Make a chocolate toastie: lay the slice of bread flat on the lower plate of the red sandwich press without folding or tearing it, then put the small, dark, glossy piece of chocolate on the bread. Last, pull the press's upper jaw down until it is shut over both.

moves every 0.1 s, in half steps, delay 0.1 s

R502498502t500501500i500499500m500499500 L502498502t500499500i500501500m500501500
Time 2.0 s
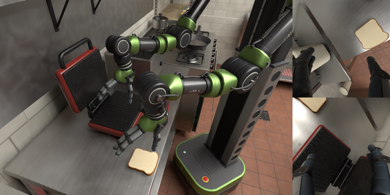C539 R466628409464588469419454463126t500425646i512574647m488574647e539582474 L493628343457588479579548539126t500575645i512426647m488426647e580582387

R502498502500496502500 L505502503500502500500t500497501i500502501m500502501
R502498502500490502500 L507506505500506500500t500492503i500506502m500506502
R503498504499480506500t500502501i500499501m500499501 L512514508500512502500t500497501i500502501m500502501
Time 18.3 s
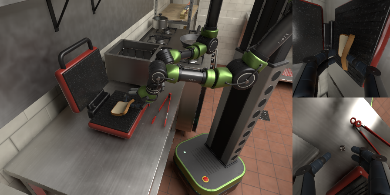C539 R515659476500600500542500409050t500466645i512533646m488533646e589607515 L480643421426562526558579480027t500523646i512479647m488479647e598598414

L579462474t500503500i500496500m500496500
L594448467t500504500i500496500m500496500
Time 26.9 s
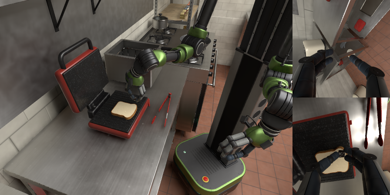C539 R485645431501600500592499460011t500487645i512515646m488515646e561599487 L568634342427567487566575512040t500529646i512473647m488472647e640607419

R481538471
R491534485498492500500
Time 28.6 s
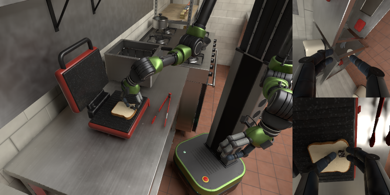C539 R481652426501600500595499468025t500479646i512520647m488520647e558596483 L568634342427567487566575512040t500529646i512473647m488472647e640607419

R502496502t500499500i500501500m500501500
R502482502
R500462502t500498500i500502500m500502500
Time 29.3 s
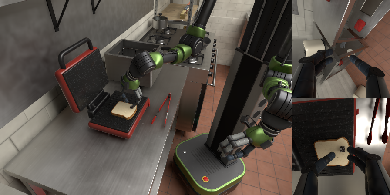C539 R480644426499600500595501468029t500476646i512523647m488523647e558596482 L568634342427567487566575512040t500529646i512473647m488472647e640607419

R440384502511500527500
R431384502511502530500t500498500i500502500m500502500
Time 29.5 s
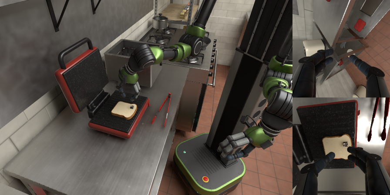C539 R477635426494600501595507468031t500475646i512523647m488524647e556595481 L568634342427567487566575512040t500529646i512473647m488472647e640607419

R426384505512502532500
R424388509510502533500t500498500i500502500m500502500
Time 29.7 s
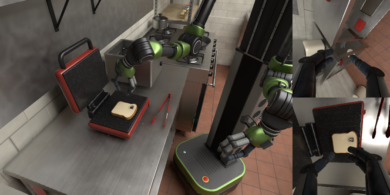C539 R471625426486599505594515468033t500474646i512525647m488525647e554593479 L568634342427567487566575512040t500529646i512473647m488472647e640607419

R425390513509500531500m500501500
R424394515509500529500i500502500m500502500
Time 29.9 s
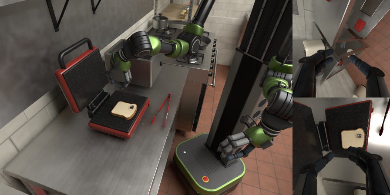C539 R465617426477597508592524468035t500473646i512525647m488526647e552591476 L568634342427567487566575512040t500529646i512473647m488472647e640607419

R425396521509500527500m500501500
R423398524509500527500t500499500i500502500m500502500
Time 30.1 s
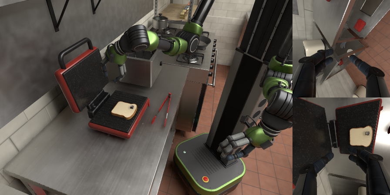C539 R459608427469595510590532469037t500472646i512526647m488526647e549589475 L568634342427567487566575512040t500529646i512473647m488472647e640607419

R424400528508500525500i500501500
R424402529508502525500t500498500i500502500m500502500
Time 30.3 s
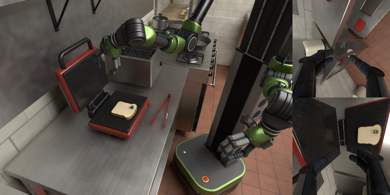C539 R452600429463592512587539470038t500472646i512527647m488527647e546586473 L568634342427567487566575512040t500529646i512473647m488472647e640607419

R424404531508502523500i500501500
R424404531508502523500t500498500i500502500
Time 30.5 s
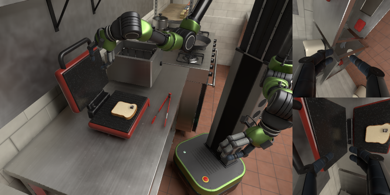C539 R446592431457589514584546471040t500471646i512528647m488528647e543584472 L568634342427567487566575512040t500529646i512473647m488472647e640607419

R426408529508500523500i500501500m500501500
R430412528508500521500
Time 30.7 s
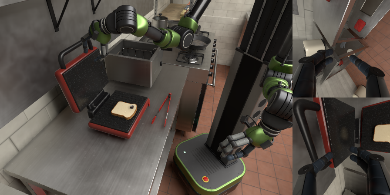C539 R439584433452586517581551471041t500470646i512529647m488529647e540581471 L568634342427567487566575512040t500529646i512473647m488472647e640607419

R441426524505500517500
R457444520504500513500
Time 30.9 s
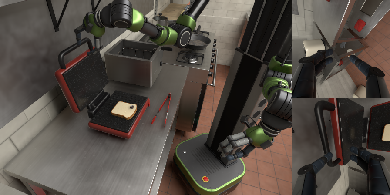C539 R433577436447582519578557472043t500470646i512529647m488529647e537578471 L568634342427567487566575512040t500529646i512473647m488472647e640607419

R474464515
hold
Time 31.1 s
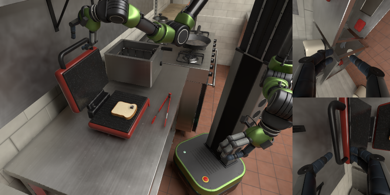C539 R429572437444580520576560473043t500469646i512529647m488529647e534576470 L568634342427567487566575512040t500529646i512473647m488472647e640607419

hold
R500496502
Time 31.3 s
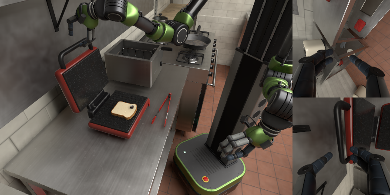C539 R427570438442579520574561474043t500469646i512529647m488529647e533575470 L568634342427567487566575512040t500529646i512473647m488472647e640607419

hold
hold
R498510513
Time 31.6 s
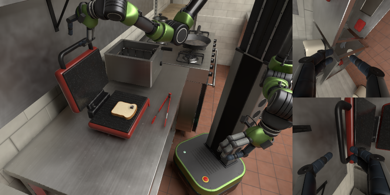C539 R427570438442579520574562474043t500469646i512529647m488529647e533575470 L568634342427567487566575512040t500529646i512473647m488472647e640607419

R492522524t500501500i500499500m500499500
R485538539
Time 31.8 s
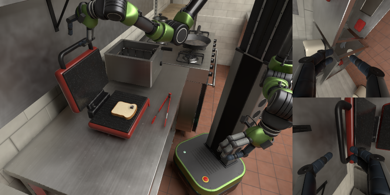C539 R427570438442579520574562474043t500469646i512529647m488529647e533575470 L568634342427567487566575512040t500529646i512473647m488472647e640607419

R480546546t500503500i500496500m500496500
R477546543t500505498i500496499m500496499
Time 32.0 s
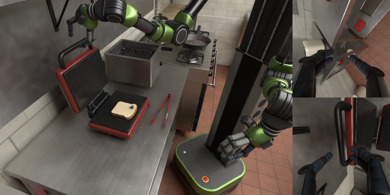C539 R426573440442579520574562474042t500470646i512529647m488529647e533577472 L568634342427567487566575512040t500529646i512473647m488472647e640607419

R479540532t500504500i500496500m500497500
R481532520t500504499i500498499m500498499
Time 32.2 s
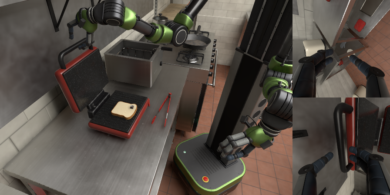C539 R424577444442579520574561474037t500472646i512527647m488527647e534578475 L568634342427567487566575512040t500529646i512473647m488472647e640607419

R484526513t500508498i500494499m500494499
Rt500502500i500498500m500498500
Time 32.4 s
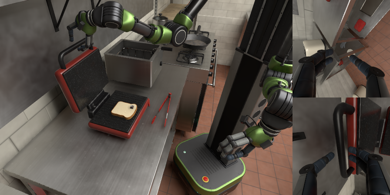C539 R422580446442579520574561474033t500475645i512525646m488525646e533579476 L568634342427567487566575512040t500529646i512473647m488472647e640607419

R497508505t500506498i500494499m500495499
Rt500497502i500501501m500501501
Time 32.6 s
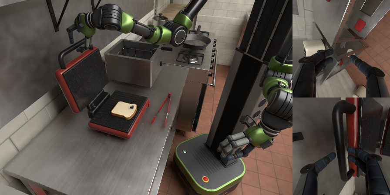C539 R421581446442579520574561474026t500479644i512522646m488522646e533579476 L568634342427567487566575512040t500529646i512473647m488472647e640607419

Rt500501501i500498501m500498501
Rt500502502i500497501m500497501
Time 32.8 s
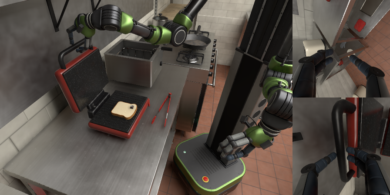C539 R421582446442579520574561474026t500479645i512521646m488522646e533579476 L568634342427567487566575512040t500529646i512473647m488472647e640607419

Rt500504500i500495500m500495500
Rt500505500i500495500m500495500
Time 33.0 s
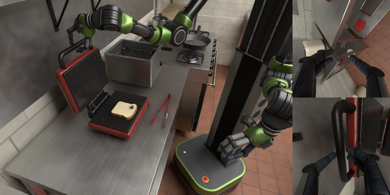C539 R421582446442579520574562474022t500480646i512519647m488520647e533579476 L568634342427567487566575512040t500529646i512473647m488472647e640607419

Rt500503499i500499499m500499499
Rt500508497i500495498m500495498
Rt500513494i500490496m500491496
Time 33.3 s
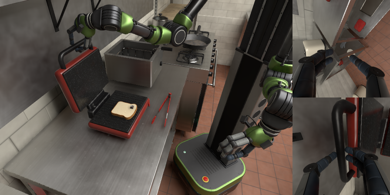C539 R420582447442579520574562474018t500482645i512517646m488517646e533579476 L568634342427567487566575512040t500529646i512473647m488472647e640607419

Rt500515493i500489496m500489496
R504498501t500515494i500488496
R516496497 L502498502
R533494492500500502500
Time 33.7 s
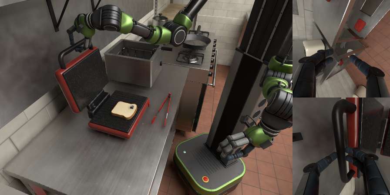C539 R420582447442579520574561474017t500483644i512517646m488517646e533579476 L568634342427567487566575512040t500529646i512473647m488472647e640607419

R556492484501500504500
R579490476501500506500
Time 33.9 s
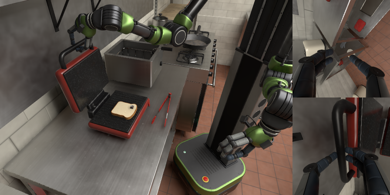C539 R422582446442579520574562474016t500483645i512517646m488517646e534580476 L568634342427567487566575512040t500529646i512473647m488472647e640607419

R600494468503500506500
R613498462503500506500
